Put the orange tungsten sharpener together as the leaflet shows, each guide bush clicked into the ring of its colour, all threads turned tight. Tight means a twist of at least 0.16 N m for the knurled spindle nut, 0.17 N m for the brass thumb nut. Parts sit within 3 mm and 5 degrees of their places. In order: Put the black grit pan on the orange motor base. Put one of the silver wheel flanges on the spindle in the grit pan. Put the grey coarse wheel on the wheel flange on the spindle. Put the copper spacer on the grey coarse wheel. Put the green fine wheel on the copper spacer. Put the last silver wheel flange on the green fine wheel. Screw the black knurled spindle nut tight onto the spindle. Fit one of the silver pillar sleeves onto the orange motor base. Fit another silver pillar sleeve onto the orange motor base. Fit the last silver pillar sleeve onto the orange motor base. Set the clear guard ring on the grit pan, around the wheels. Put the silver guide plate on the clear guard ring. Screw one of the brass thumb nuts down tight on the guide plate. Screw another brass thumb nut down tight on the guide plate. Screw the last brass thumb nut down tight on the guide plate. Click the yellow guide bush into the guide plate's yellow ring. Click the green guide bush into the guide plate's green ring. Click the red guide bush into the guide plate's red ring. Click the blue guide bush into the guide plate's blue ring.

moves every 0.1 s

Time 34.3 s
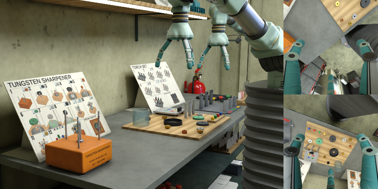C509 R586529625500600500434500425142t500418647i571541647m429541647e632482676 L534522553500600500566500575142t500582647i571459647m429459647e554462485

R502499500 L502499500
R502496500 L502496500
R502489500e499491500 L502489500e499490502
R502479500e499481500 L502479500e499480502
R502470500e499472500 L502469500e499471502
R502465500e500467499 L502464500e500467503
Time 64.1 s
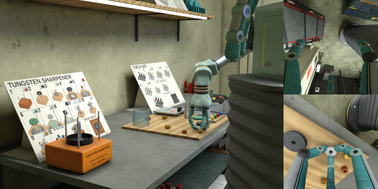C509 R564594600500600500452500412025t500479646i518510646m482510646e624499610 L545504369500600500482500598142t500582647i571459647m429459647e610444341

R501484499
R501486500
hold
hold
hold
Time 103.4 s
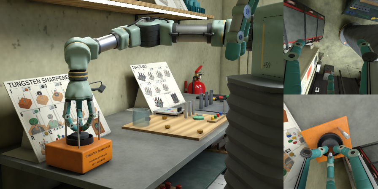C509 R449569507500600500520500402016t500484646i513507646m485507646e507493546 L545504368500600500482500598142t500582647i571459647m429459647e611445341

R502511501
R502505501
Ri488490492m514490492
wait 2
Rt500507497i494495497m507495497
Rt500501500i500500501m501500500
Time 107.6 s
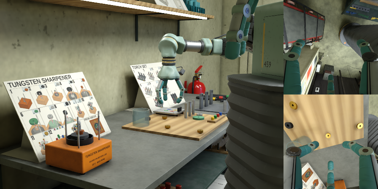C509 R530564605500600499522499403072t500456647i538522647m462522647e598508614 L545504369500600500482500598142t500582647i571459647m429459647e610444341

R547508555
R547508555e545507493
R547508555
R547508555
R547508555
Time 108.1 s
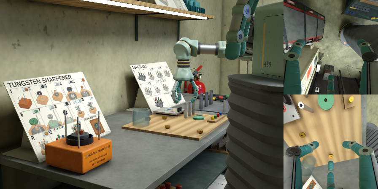C509 R547568625500600499523499403072t500456647i538522647m462522647e616510611 L545504369500600500482500598142t500582647i571459647m429459647e610444341

R547508555e526499493
R547508555501499500500e521499494
R545509552e514500496
R541510547e510500497
R533514537
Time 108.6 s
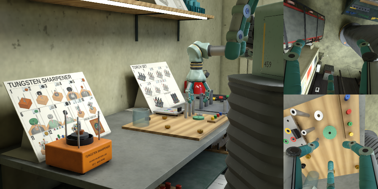C509 R567572649500600500524500403072t500456647i538522647m462522647e624510609 L545504369500600500482500598142t500582647i571459647m429459647e610444341

R522519524
R512519513
R505513505
hold
hold
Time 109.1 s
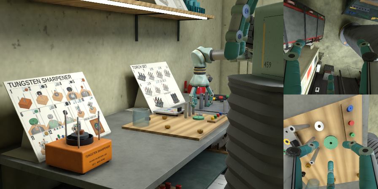C509 R571578654500600500524500403072t500456647i538522647m462522647e624512609 L545504369500600500482500598142t500582647i571459647m429459647e610444341

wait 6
R501498498
hold
R501498498
hold
hold
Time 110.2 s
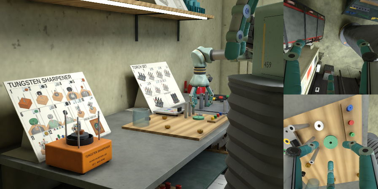C509 R571578653500600500524500403072t500456647i538522647m462522647e624512609 L545504369500600500482500598142t500582647i571459647m429459647e610444341

R501510499
R501522498
R501535498e495522497
R501540498
R501535499
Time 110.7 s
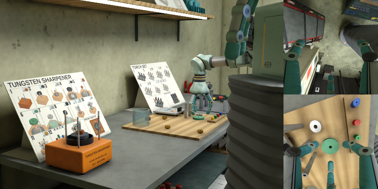C509 R570587653500600500524500403072t500456647i538522647m462522647e623517608 L545504369500600500482500598142t500582647i571459647m429459647e610444341

R501525499
R501513499
hold
hold
hold
hold
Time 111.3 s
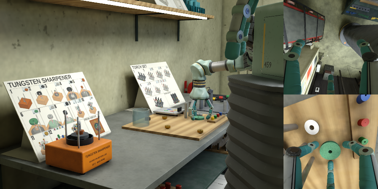C509 R570594653500600500524500403071t500456647i538522647m462521646e622521607 L545504369500600500482500598142t500582647i571459647m429459647e610444341

Rt500504500i496498500m504499500
Rt500512500i490494500m510495500
Rt500512500i490494500
Rt500502500i497499500m503499500
Rt500506498i492495498m508495498
Rt500511497i486492496m514492496
R501498500t500514496i482490494m518490494
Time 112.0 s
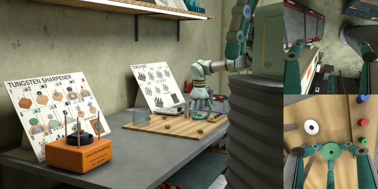C509 R570594653500600500524500403052t500467646i529517646m470517646e622521607 L545504369500600500482500598142t500582647i571459647m429459647e610444341

R501494500
R501489500
R500484500
R500484499
R501487499
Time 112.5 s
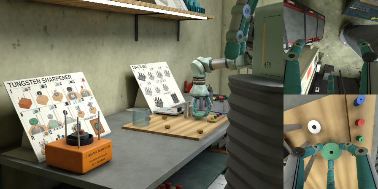C509 R570591653500600500524500403050t500468646i529516646m471517646e623519608 L545504369500600500482500598142t500582647i571459647m429459647e610444341

hold
hold
hold
hold
R500487498
R497475495e503490501
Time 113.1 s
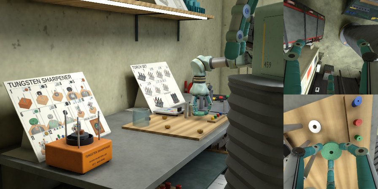C509 R570588653500600500524500403050t500468646i529516646m471517646e623517608 L545504369500600500482500598142t500582647i571459647m429459647e610444341

R489464485e503486502
R480461475
R471465462
R463470454
R459474449e485494506
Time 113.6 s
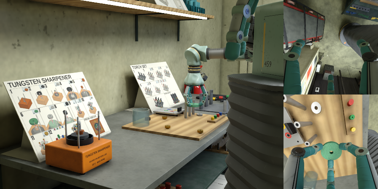C509 R560574640500600501524501403050t500468646i529516646m471517646e624512609 L545504369500600500482500598142t500582647i571459647m429459647e610444341

R458475447e480495507
R458475447e476498507
R458475447
R458475447
R457475447
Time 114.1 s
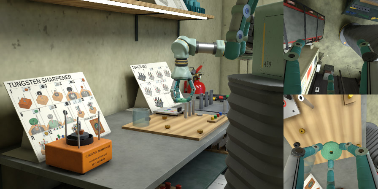C509 R542565619500600501524501403050t500468646i529516646m471516646e614510612 L545504369500600500482500598142t500582647i571459647m429459647e610444341

R457475447
R457475447e451491506
R458475447
R458475447
R458475447
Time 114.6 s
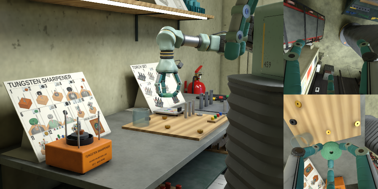C509 R524555598500600501524501403050t500468646i529516646m471516646e594505614 L545504369500600500482500598142t500582647i571459647m429459647e610444341

R458477446
R457480446
R456484445
R456490445
R455494444
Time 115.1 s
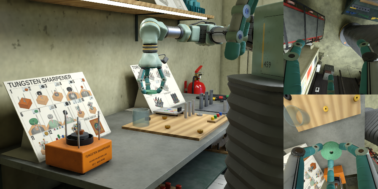C509 R506549576501600501524501403050t500468646i529516646m471516646e570494611 L545504369500600500482500598142t500582647i571459647m429459647e610444341

R456497444e438474474
R455497444e437476468
R455498444
R455498444
R456499444
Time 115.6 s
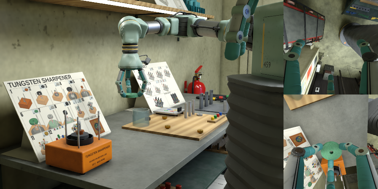C509 R489549556501600501524500403050t500468646i529516646m471516646e544485599 L545504369500600500482500598142t500582647i571459647m429459647e610444341

R456498444
R456498444
R456498444
R455498444
R455499445i483492494m517492494
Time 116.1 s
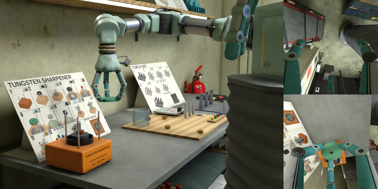C509 R468549531501600500524500403050t500468646i529516646m471517646e524483579 L545504369500600500482500598142t500582647i571459647m429459647e610444341

R455500445
R456503446
R461510451
R467517459
R478524472
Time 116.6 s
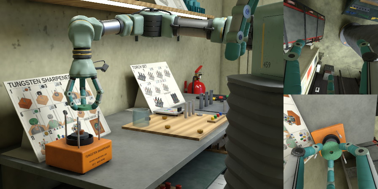C509 R452553510501600500524500403050t500468646i528516646m471517646e510485553 L545504368500600500482500598142t500582647i571459647m429459647e611444341

R488526484
R496519494
R500510499
hold
hold
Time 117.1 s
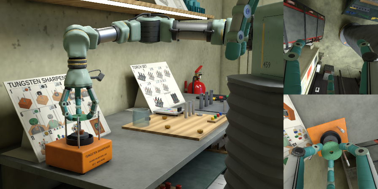C509 R449559507500600500524500403050t500468646i529516646m471517646e507490547 L545504369500600500482500598142t500582647i571459647m429459647e611445341

hold
hold
hold
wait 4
R502498502
hold
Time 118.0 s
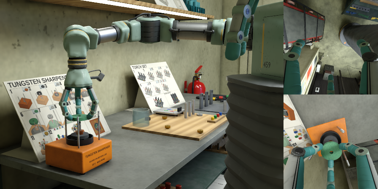C509 R449559507500600500524500403050t500468646i529516646m471517646e507490547 L545504368500600500482500598142t500582647i571459647m429459647e611444341

R502499503
hold
hold
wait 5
R501500500
R500501500
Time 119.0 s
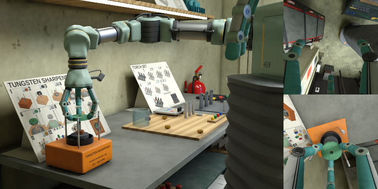C509 R449559508500600500524500403050t500468646i529516646m471517646e507490548 L545504368500600500482500598142t500582647i571459647m429459647e611444341

R500503500
R500503500
R501504500
R501504501
R502504501
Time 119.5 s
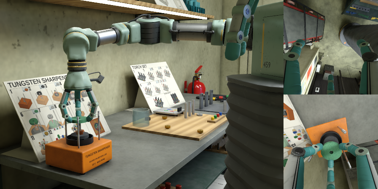C509 R449561508500600500524500403050t500468646i529516646m471517646e507491547 L545504368500600500482500598142t500582647i571459647m429459647e611444341

R502504501
hold
hold
hold
hold
R501508501
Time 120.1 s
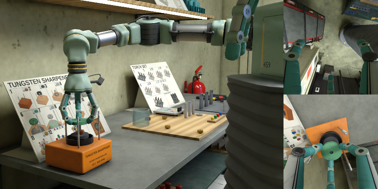C509 R449563508500600500524500403050t500468646i529516646m471517646e507492547 L545504368500600500482500598142t500582647i571459647m429459647e611444341

R501516501
R501519501
R501514501
R502507501
hold
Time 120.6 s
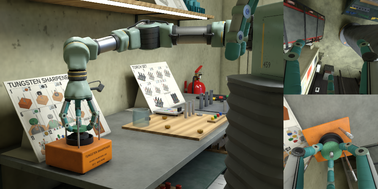C509 R449569508500600500524500403050t500468646i529516646m471517646e507496546 L545504368500600500482500598142t500582647i571459647m429459647e611444341

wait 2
R501499501
Ri483493494m517493494
hold
Rt500506499i491496498m509496498
Rt500499500i500499500m500499500
Rt500498500i501500500m499500500
Rt500497500i502501500m498501500
Rt500497500i503502500m497502500
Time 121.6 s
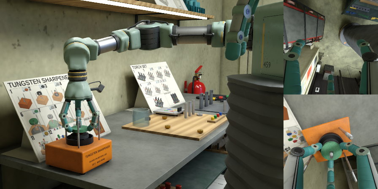C509 R449569508500600500524500403055t500465646i531517647m469518646e507496546 L545504368500600500482500598142t500582647i571459647m429459647e611444341

Rt500494500i505503500m494503500
Rm496503500
Rt500496500i503502500
Rt500498500m499501500
hold
R502492501
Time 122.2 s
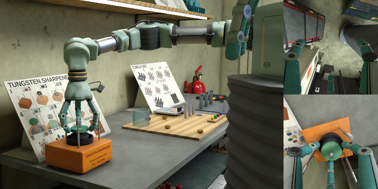C509 R449569508500600500524500403066t500459646i535520647m465521646e507496546 L545504368500600500482500598142t500582647i571459647m429459647e611444341

R502480502
R505464505t500508500i493496500m507496500
R509450512t500502500i497499500m502498500
R515448518t500506499i491495498m508495498
R520458524t500505500i496498500m504498500
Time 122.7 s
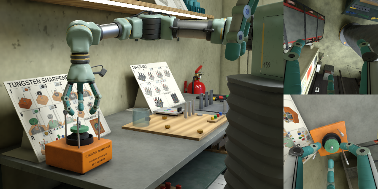C509 R451554511500600500524500403053t500464646i529517646m470517646e509488551 L545504368500600500482500598142t500582647i571459647m429459647e611444341

R525475531t500504500i496498500
R530491539t500504501i498499501m502499501
R536500547500501500500t500502499i496498499m503498499
R541505553t500508498i490494497m510494497e532498556
R545506557t500502500i498499500m502499500e536502557
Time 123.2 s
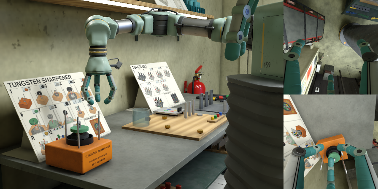C509 R464551528499600500523501403037t500472645i522513645m477513645e518484570 L545504368500600500482500598142t500582647i571459647m429459647e611445341

R546506559499501499500t500505499i494497498m506497498e540503555
R546506559t500497501i505503502m496502502
R546506558500501499500t500497501
R546506558
R546507557500501500500
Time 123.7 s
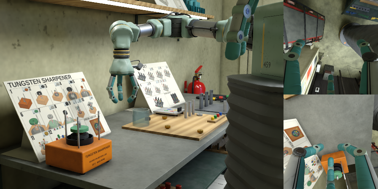C509 R483554552500600500522500402043t500470646i525515647m474515646e537486593 L545504369500600500482500598142t500582647i571459647m429459647e611444341

R545507558500501500500
R545507558
R546506558
R546506558501501499500
R546506557
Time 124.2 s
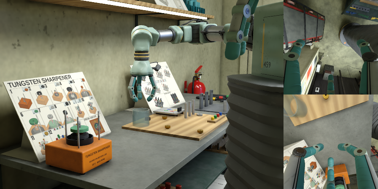C509 R501557576500600500521500402044t500470647i526515647m474515646e561492608 L545504369500600500482500598142t500582647i571459647m429459647e610444341

R545506557
R545506557500501500500
R546507557
R546507557500502500500e557520507
R546506558e553520503
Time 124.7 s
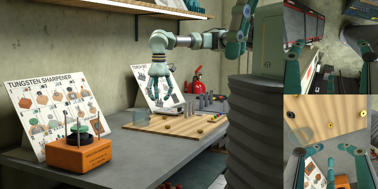C509 R519560599500600499520499402044t500470647i526515647m474515646e586501614 L545504369500600500482500598142t500582647i571459647m429459647e610444341

R545506557
R546506557
R546507557501501499500
R546506558
R546506557501501500500
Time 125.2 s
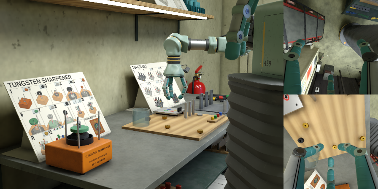C509 R537563623500600499518499402044t500470647i526515647m474515646e605505614 L545504369500600500482500598142t500582647i571459647m429459647e610444341

R546506557e532503495
R546506557501501500500e527503495
R545506558
R545506558
R545505558500501500500
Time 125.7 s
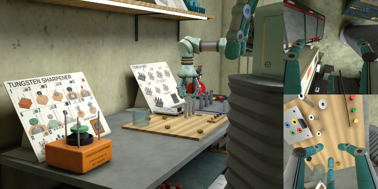C509 R555566646500600500517500402044t500470647i526515647m474515646e616506612 L545504369500600500482500598142t500582647i571459647m429459647e610444341

R546506557
R546506557501501500500e498499501
R543509553501501500500e492501502
R537514545e487507502
R527521533501501500500
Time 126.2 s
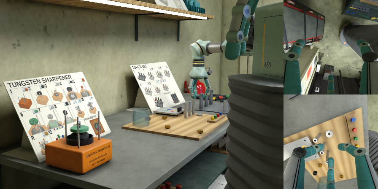C509 R572571668500600499516499401044t500470647i526515647m474515646e615505612 L545504369500600500482500598142t500582647i571459647m429459647e610444341

R517526520
R509524510
R504515503
hold
hold
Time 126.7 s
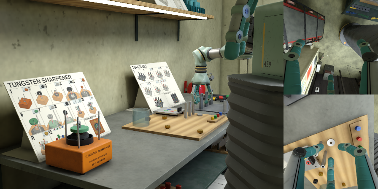C509 R575578672500600500515500401044t500470647i526515647m474515646e611509613 L545504369500600500482500598142t500582647i571459647m429459647e610444341

hold
hold
hold
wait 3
R500498498
hold
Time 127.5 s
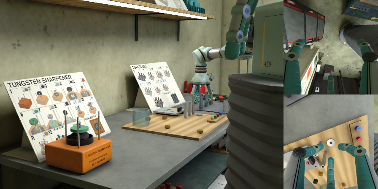C509 R575578672500600500515500401044t500470647i526515647m474515646e612509613 L545504369500600500482500598142t500582647i571459647m429459647e610444341

hold
hold
hold
R501510498
R501522498
R501535498
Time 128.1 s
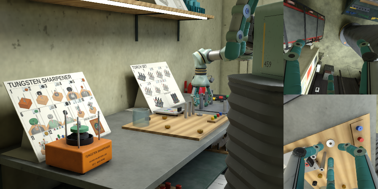C509 R575582671500600500515500401044t500470647i526515647m474515646e611510612 L545504369500600500482500598142t500582647i571459647m429459647e610444341

R501539499
R501534499
R501524499
R501512499
R501504499
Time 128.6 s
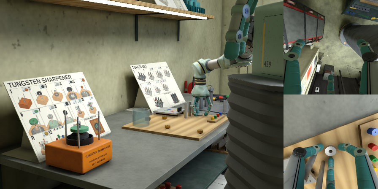C509 R575594671500600500515500401044t500470647i526515647m474515646e608517612 L545504369500600500482500598142t500582647i571459647m429459647e610444341

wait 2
Ri501500500
hold
Rt500508500i493496500m507496500
Rt500512500i490494500m510494500
Rt500509500i493495500m507496500
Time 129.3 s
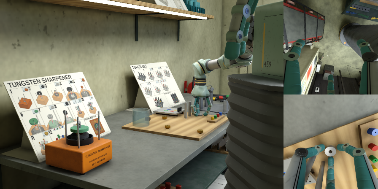C509 R575594671500600500515500401033t500476647i522513647m479512647e607517612 L545504369500600500482500598142t500582647i571459647m429459647e610444341

Rt500504499i495497498m505497498
Rt500506497i491495496m509495496
Rt500509496i488493494m513492494
R501496499t500509496m512493494
R501491499
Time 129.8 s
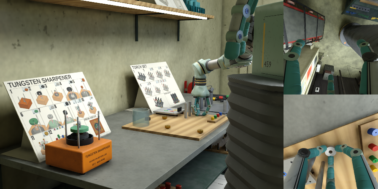C509 R575594671500600500515500401026t500479646i518510646m482510646e608517612 L545504369500600500482500598142t500582647i571459647m429459647e610444341

R501486499
R501484499e504496501
R501486499m511493495e504496500
hold
R501495499
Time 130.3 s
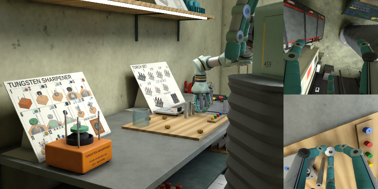C509 R575590671500600500515500401026t500479646i518510646m482510646e609515612 L545504369500600500482500598142t500582647i571459647m429459647e610444341

hold
hold
hold
R501485499
R501471499
R499455496
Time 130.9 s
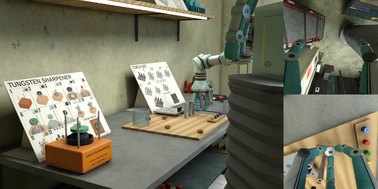C509 R575586671500600500515500401026t500479646i518510646m482510646e610513612 L545504369500600500482500598142t500582647i571459647m429459647e610444341

R495449490
R485455477e517479500
R475466465e516488498
R465479453e511499498
R460486446
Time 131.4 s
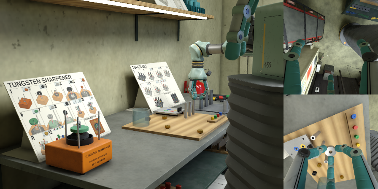C509 R568571662500600500515500401026t500479646i518510646m482510646e617506612 L545504369500600500482500598142t500582647i571459647m429459647e610444341

R457489441
R457490440499499500500
R457490439
R456490440e481502504
R456490439e477504504
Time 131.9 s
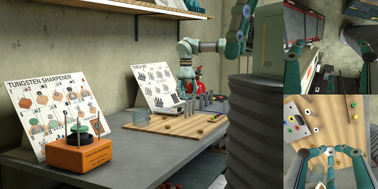C509 R550567638500600500516500401026t500479646i518510646m482510646e615506612 L545504369500600500482500598142t500582647i571459647m429459647e610444341

R456490440
R456490440
R456490440
R456490440
R456490440e453492503
